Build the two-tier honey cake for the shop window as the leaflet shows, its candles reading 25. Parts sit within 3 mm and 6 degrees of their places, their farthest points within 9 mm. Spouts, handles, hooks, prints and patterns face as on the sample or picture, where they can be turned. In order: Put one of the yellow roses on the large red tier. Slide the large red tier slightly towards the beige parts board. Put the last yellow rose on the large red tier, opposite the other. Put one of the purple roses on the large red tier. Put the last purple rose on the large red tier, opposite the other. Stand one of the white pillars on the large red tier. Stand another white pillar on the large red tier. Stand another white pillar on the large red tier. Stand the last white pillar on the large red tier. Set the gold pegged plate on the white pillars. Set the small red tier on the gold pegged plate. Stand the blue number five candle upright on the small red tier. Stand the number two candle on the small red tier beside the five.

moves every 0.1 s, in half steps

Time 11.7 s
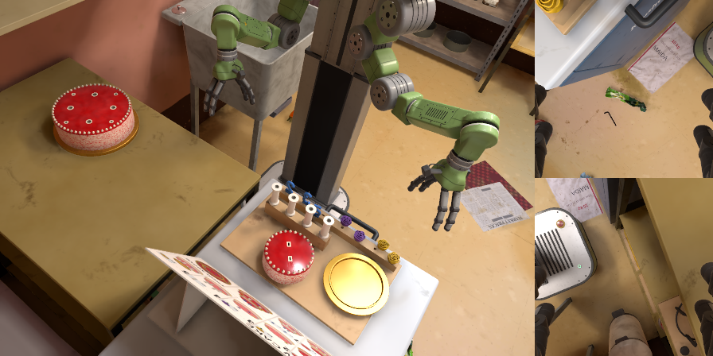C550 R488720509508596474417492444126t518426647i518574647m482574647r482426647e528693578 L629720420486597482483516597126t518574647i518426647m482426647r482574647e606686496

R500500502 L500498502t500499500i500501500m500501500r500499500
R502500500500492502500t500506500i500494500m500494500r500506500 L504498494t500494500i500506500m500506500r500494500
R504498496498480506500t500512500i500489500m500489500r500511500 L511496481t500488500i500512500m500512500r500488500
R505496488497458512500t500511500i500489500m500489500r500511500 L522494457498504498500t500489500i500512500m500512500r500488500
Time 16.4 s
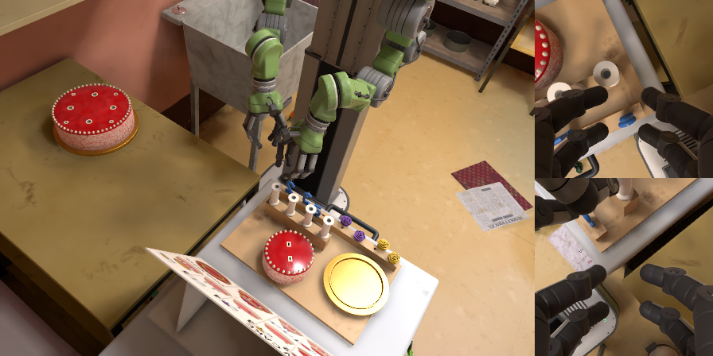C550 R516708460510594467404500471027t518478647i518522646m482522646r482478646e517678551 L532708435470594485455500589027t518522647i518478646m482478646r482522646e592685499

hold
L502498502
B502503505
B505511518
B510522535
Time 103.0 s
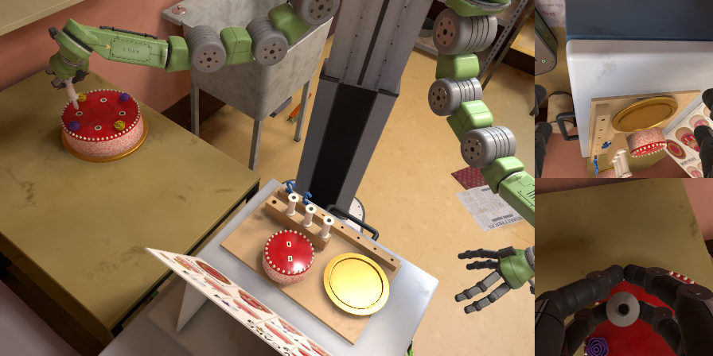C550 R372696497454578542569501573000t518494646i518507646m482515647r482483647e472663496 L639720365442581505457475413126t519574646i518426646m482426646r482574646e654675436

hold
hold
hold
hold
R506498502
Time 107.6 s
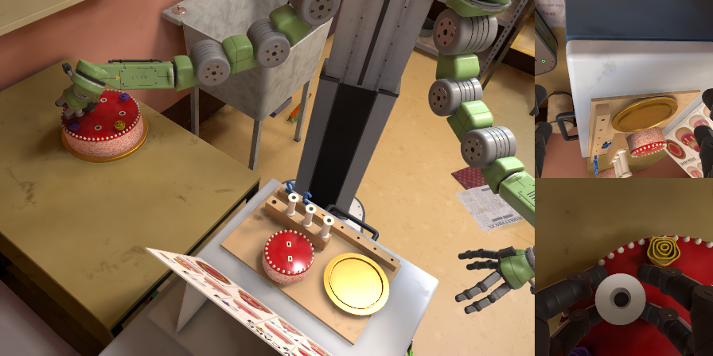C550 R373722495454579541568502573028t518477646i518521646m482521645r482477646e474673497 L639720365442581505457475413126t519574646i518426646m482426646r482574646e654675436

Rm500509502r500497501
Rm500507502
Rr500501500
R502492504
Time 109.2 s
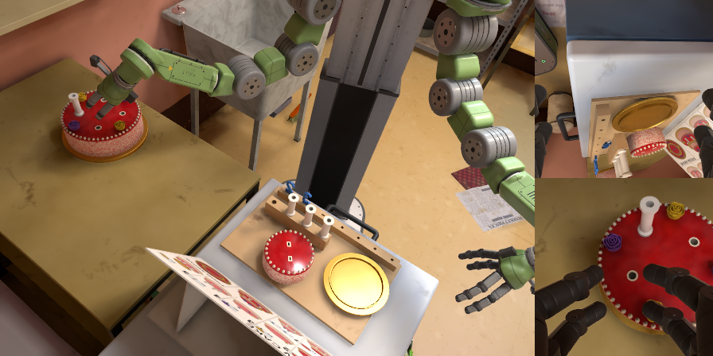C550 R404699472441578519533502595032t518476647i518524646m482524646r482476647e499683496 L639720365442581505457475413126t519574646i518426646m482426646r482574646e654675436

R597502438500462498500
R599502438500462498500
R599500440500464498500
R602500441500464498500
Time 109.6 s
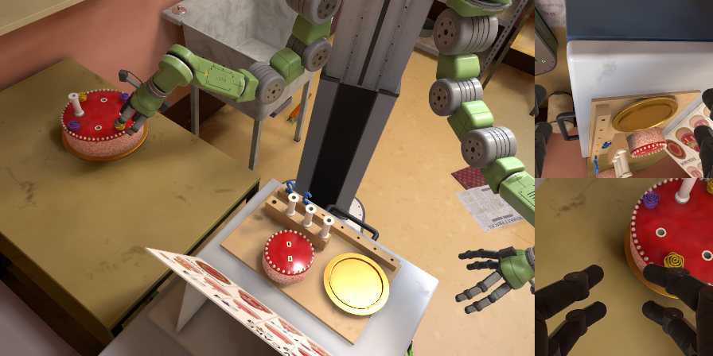C550 R424699459438579503507502600032t518476647i518524646m482524646r482476647e513688499 L639720365442581505457475413126t519574646i518426646m482426646r482574646e654675436

R604502443500462496500
R602504445502462496500
R602502447502462498500
R604502447500462498500
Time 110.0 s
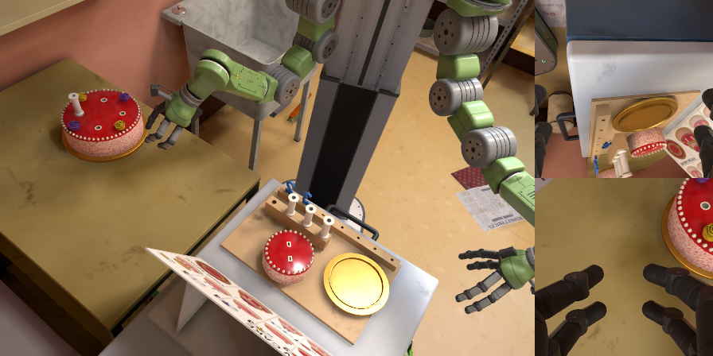C550 R446699447440579488480500598032t518476647i518524646m482524646r482476647e524691503 L639720365442581505457475413126t519574646i518426646m482426646r482574646e654675436

R606502449500462498500
R606500451500462498500
R606502455500462498500
R606502455500462498500
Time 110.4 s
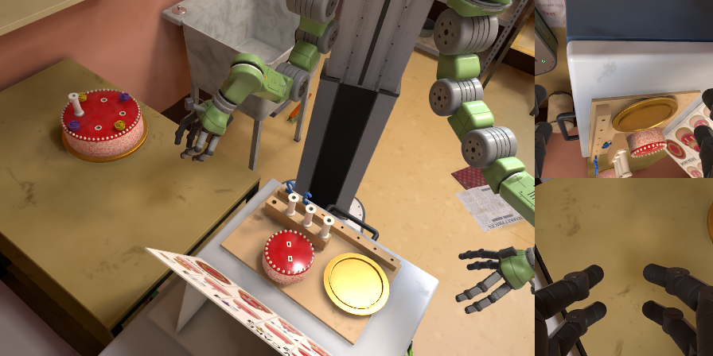C550 R468699437446579473455500589032t518476647i518524646m482524646r482476647e533693509 L640721365442581505457475413126t519574646i518426646m482426646r482574646e654675436

R606502457500462498500
R608502459500460498500
R608502461502460498500
R608502461502462498500
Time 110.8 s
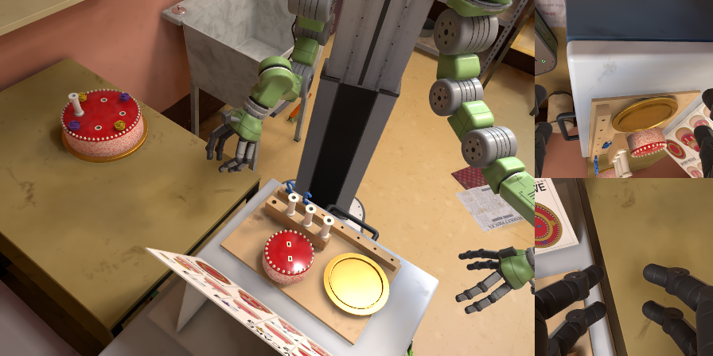C550 R490699428455580460433499574032t518476647i518524646m482524646r482476647e538694513 L640721365442581505457475413126t519574646i518426646m482426646r482574646e654675436

R608502463500462498500
R611500465500462498500
R611502469500462498500
R611502471500462498500
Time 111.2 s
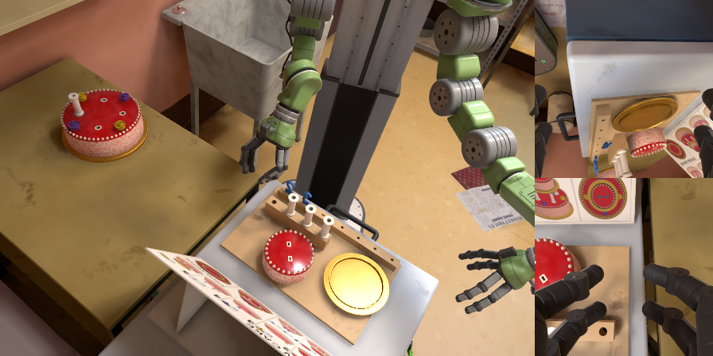C550 R514699421467580450416499554032t518476647i518524646m482524646r482476647e540694515 L640721365442581505457475413126t519574646i518426646m482426646r482574646e654675436

R611502471502462498500
R603510473502466498500
R585528480500470498500
R560540487500478498500
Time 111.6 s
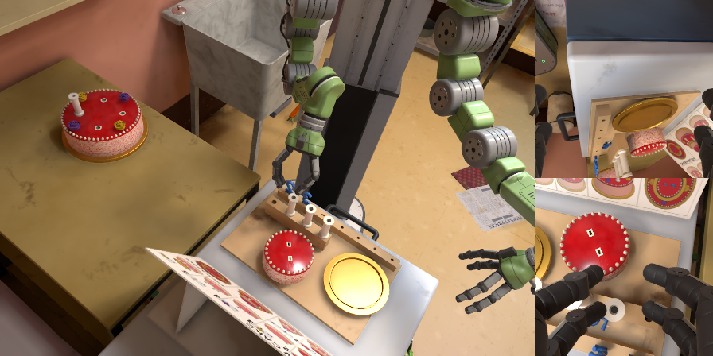C550 R533703416479581445406499534032t518476647i518524646m482524646r482476647e541695514 L640721365442581505457475413126t519574646i518426646m482426646r482574646e654675436

R528540495
R508530500
hold
hold
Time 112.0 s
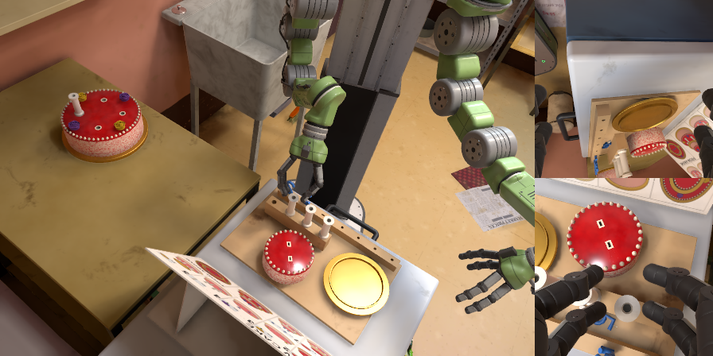C550 R536708415481581444405500532032t518476647i518524646m482524646r482476647e541697516 L640721365442581505457475413126t519574646i518426646m482426646r482574646e654675436

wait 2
R498500504
R496500504
hold
R496500502
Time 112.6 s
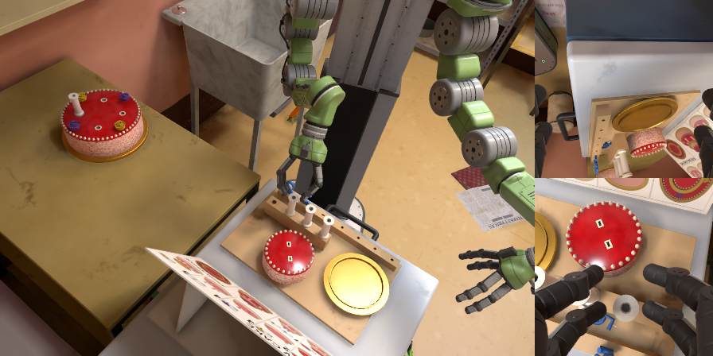C550 R535708415481581444405500531032t518476647i518524646m482524646r482476647e541697516 L640721365442581505457475413126t519574646i518426646m482426646r482574646e654675436

hold
hold
R498508502
R498518504
R498528504
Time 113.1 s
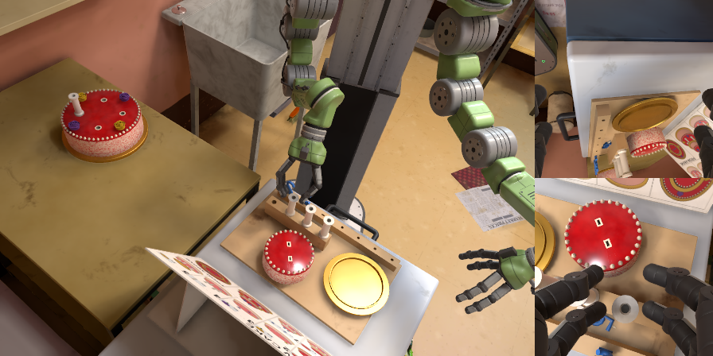C550 R535710415481581444405500531032t518476647i518524646m482524646r482476647e541698517 L640721365442581505457475413126t519574646i518426646m482426646r482574646e654675436

R498534502t500503500i500498500m500498500r500503500
R498530502t500506500i500495500m500496500r500505500
R498524504
R498512504t500506500i500495500m500496500r500505500
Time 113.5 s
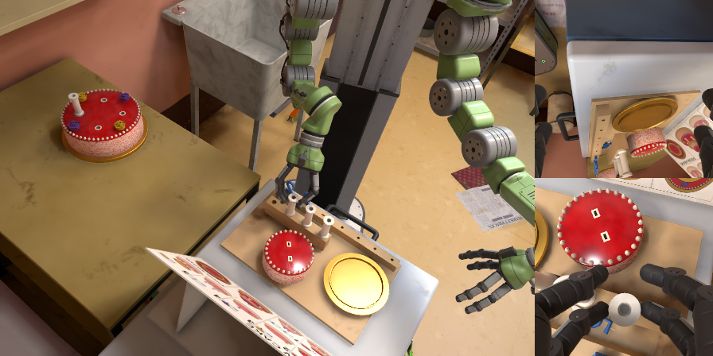C550 R535716415481581444405500531024t518481647i518521646m482521646r482479647e540700519 L640721365442581505457475413126t519574646i518426646m482426646r482574646e654675436

Rt500505500i500495500m500496500r500505500
Rt500505500i500495500m500496500r500505500
R498500502t500505500i500495500m500496500r500505500
Rt500505500i500495500m500496500r500505500
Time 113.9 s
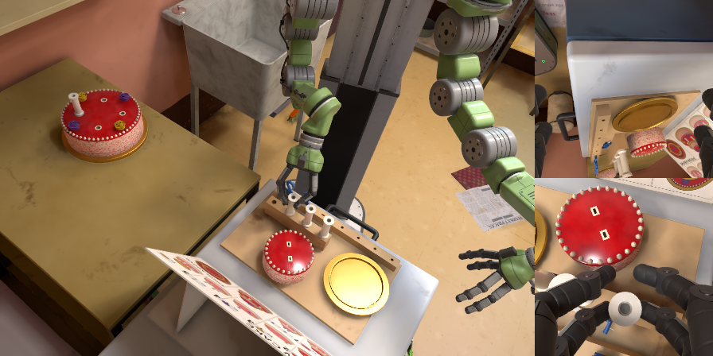C550 R535717415481581444405500531013t518487647i518515646m482518646r482484647e540700519 L640721365442581505457475413126t519574646i518426646m482426646r482574646e654675436

Rt500505500i500495500m500501500r500500499
Rt500505500i500495500m500501500
R500498502t500505500i500495500r500500499
R500486502t500505500i500495500
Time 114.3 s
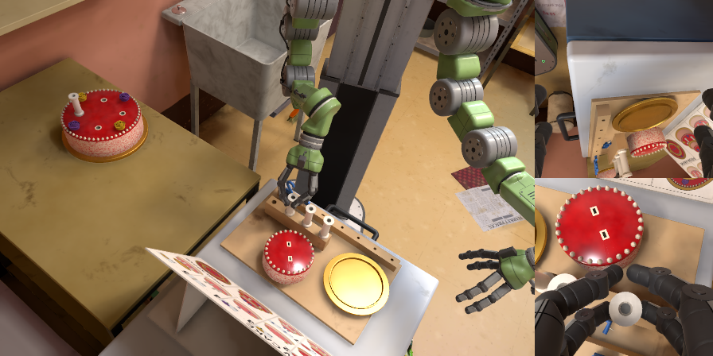C550 R535717415481581444405500531001t518493647i518510647m482519647r482484646e540700519 L640721365442581505457475413126t519574646i518426646m482426646r482574646e654675436

R498470502t500503500i500495500r500499500
R498452502t500502499i500498499m500497499r500502500
R498440502t500503497i500495497m500494498r500505498
R500444502
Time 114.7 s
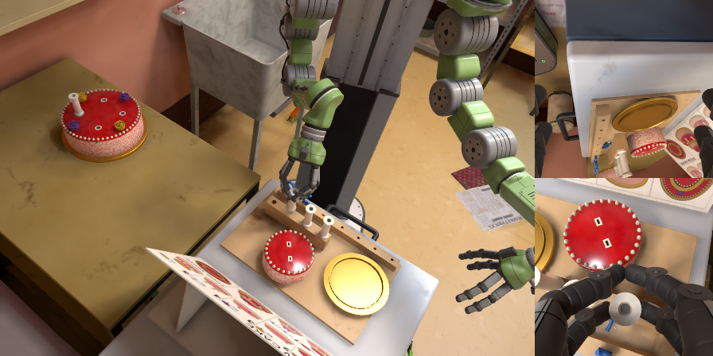C550 R535708415481581444405500531000t518495647i518508647m482518646r482484646e541697516 L640721365442581505457475413126t519574646i518426646m482426646r482574646e654675436

R500460504t500504499i500494498m500494499r500505499
R498480504t500504499i500495498r500505499
R498492502
Ri500495498
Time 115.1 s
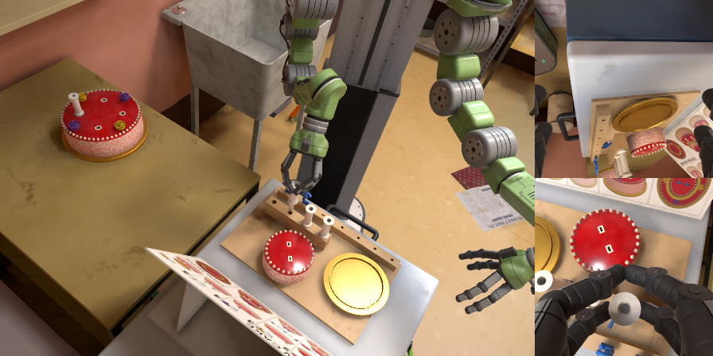C550 R535703415481581444405500531000t518495647i518508646m482517647r482484646e541695514 L640721365442581505457475413126t519574646i518426646m482426646r482574646e654675436

Rm500495498
hold
hold
hold
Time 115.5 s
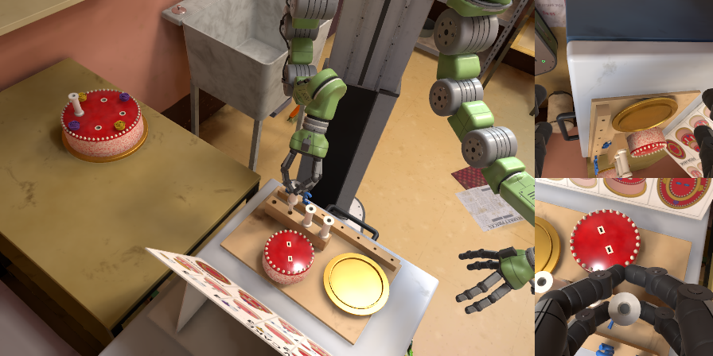C550 R535703415481581444405500531000t518495647i518508646m482517646r482484647e541695514 L640721365442581505457475413126t519574646i518426646m482426646r482574646e654675436

R484496505500502500500
R468492507500506500500i500496498
R444486512498510500500t500503498
R425482515498514500500
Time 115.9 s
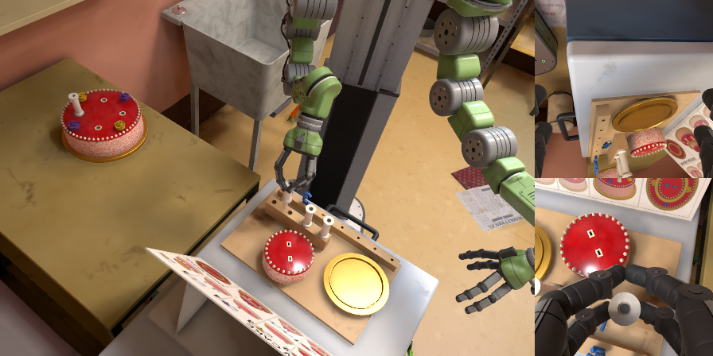C550 R529702416479581445406500535000t518495646i518508646m482517646r482484647e540695514 L640721365442581505457475413126t519574646i518426646m482426646r482574646e654675436

R405478518500518500500
R395478523500522500500
R391480527500524500500
R391484529500524500500
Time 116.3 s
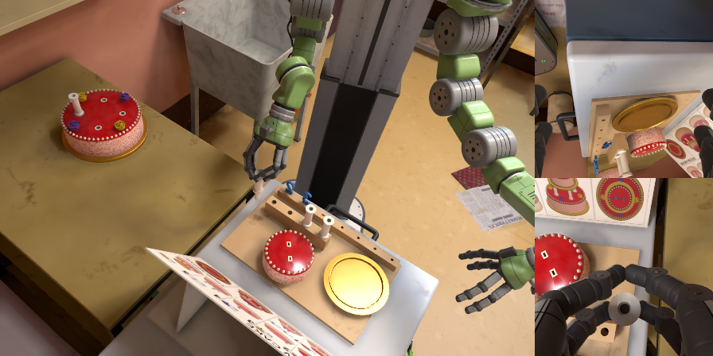C550 R508698420472581448412501548000t518495646i518508646m482517646r482484647e539693513 L640721365442581505457475413126t519574646i518426646m482426646r482574646e654675436

R389486531500524502500
R391488535500524502500
R394488539500526502500t500502499
R394488543498526502500
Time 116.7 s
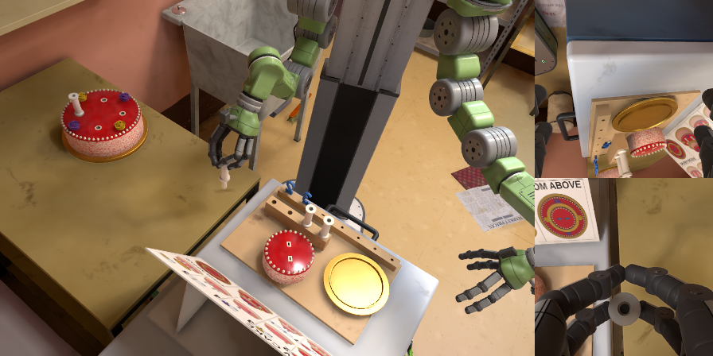C550 R485695426464581454422501562000t518495646i518508646m482517646r482484647e535692510 L640721365442581505457475413126t519574646i518426646m482426646r482574646e654675436

R396488547500526502500
R398486549500524502500
R398486551500524502500i500497499
R400488554500526502500
